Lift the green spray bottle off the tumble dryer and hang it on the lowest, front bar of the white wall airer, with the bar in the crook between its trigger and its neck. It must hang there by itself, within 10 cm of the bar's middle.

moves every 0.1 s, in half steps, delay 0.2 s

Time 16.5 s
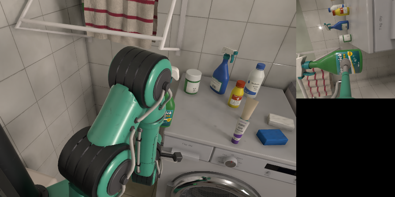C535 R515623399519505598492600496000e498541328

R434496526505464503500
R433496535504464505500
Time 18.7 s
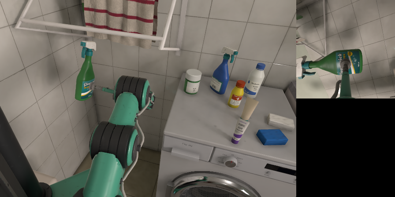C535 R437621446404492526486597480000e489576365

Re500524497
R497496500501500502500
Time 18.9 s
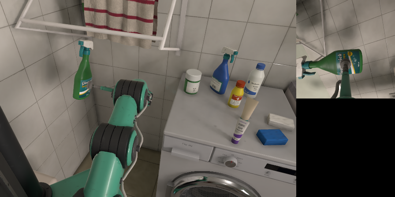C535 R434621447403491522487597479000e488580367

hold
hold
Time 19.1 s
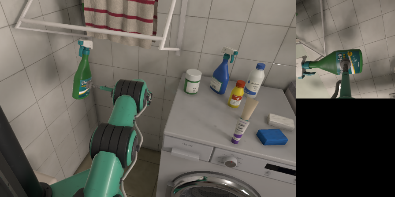C535 R434620447403491522486597479000e488581367

hold
hold
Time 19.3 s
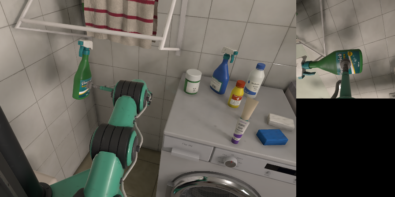C535 R434621448403491522486597479000e488581368

R496494498
R494494499
R493494501
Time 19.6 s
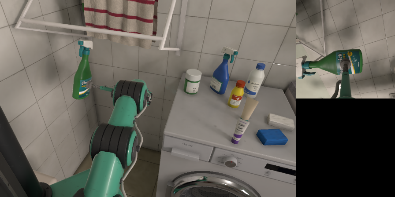C535 R434621448403491522486597479000e488581368

Re502520499
R497496500501500502500
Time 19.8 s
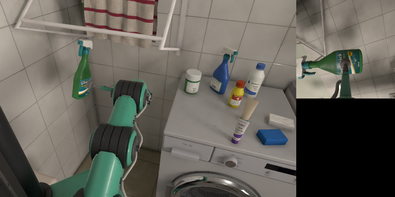C535 R433620448403491522486597479000e487581368

hold
R502494499
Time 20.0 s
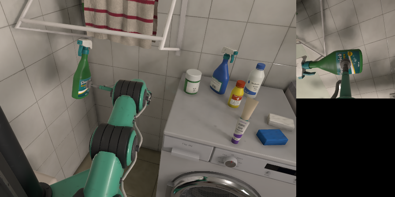C535 R433620448403491522486597479000e487581368

R509484505
R519472511501502502500
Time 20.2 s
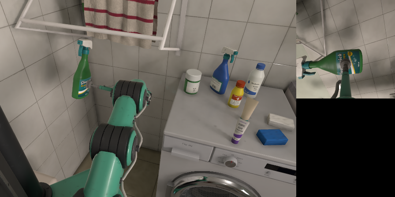C535 R433620448403491522486597479000e487581368

R525458516
R526448517503502500500
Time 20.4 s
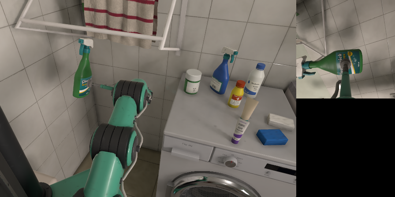C535 R435618449403491522486597479000e488581368

R524440517503502500500
R517434515
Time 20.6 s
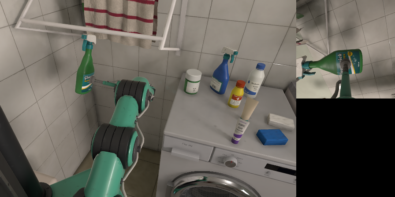C535 R438614451403490523485597480000e489581367

R511430511
R509430508
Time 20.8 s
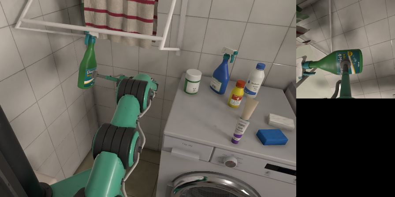C535 R441607453403490523485597480000e490579366

R508434504
R506438498
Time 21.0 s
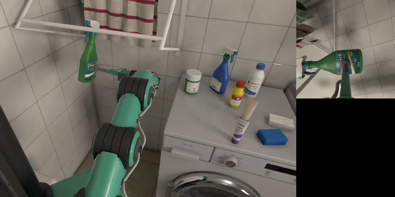C535 R442600454403490523485597480000e491577366

R500450484
R492462471
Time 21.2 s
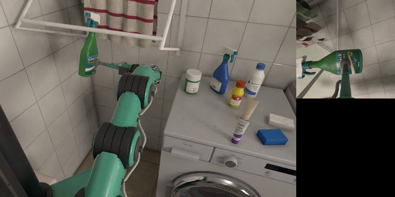C535 R444592454403490523485597480000e491574364

R487474464
R486484466
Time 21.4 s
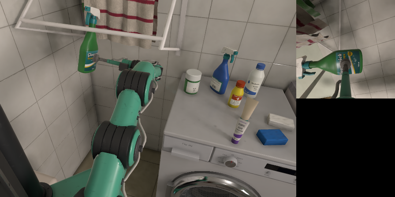C535 R444588452403490524485597481000e491570363

R489496470
R491506476500500497500
